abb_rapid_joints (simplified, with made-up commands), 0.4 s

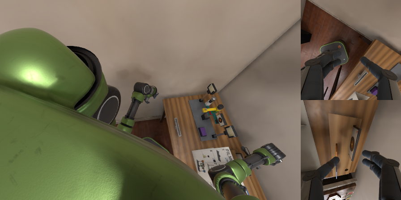R joints 35 14 73 -16 -111 3, 420 -541 153, 6 -39 -92, 82 -51 27, 55, tips 0 -37 145, 12 36 147, -12 36 147. L joints 14 -18 120 23 -70 143, 404 260 233, 0 0 -100, 93 -37 -1, 46, tips 0 32 145, 12 -31 146, -12 -31 147. Torso joints 825. Base. Camera 83 35 1029, 35 26 -90, 58 -81 0
T_ROB_R: MoveAbsJ [34.9,14.0,73.1,-15.9,-111.3,2.9], v10, fine, tool0;
T_ROB_R: g_MoveTo 55.4;
T_ROB_R: Set_thumb [0.0,-36.8,145.5];
T_ROB_R: Set_index [11.5,35.8,146.5];
T_ROB_R: Set_middle [-11.5,35.5,146.5];
T_ROB_L: MoveAbsJ [14.3,-17.5,120.4,23.4,-70.4,142.8], v10, fine, tool0;
T_ROB_L: g_MoveTo 46.3;
T_ROB_L: Set_thumb [0.0,32.4,145.4];
T_ROB_L: Set_index [11.5,-30.9,146.3];
T_ROB_L: Set_middle [-11.5,-31.1,146.5];
Set_torso [825.1];
Set_base [0.0,0.0,0.0];

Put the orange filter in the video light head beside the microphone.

T_ROB_R: MoveAbsJ [38.6,10.5,74.1,-13.7,-111.1,11.6], v150, fine, tool0;
T_ROB_R: g_MoveTo 55.5;
T_ROB_R: Set_thumb [0.0,-36.6,145.5];
T_ROB_R: Set_index [11.5,36.3,146.3];
T_ROB_R: Set_middle [-11.5,36.4,146.4];
T_ROB_L: MoveAbsJ [14.3,-17.5,120.3,23.3,-70.4,142.8], v10, fine, tool0;
T_ROB_L: g_MoveTo 46.4;
T_ROB_L: Set_thumb [0.0,31.7,145.4];
T_ROB_L: Set_index [11.5,-30.8,146.2];
T_ROB_L: Set_middle [-11.5,-31.2,146.5];
Set_base [0.1,0.1,0.0];
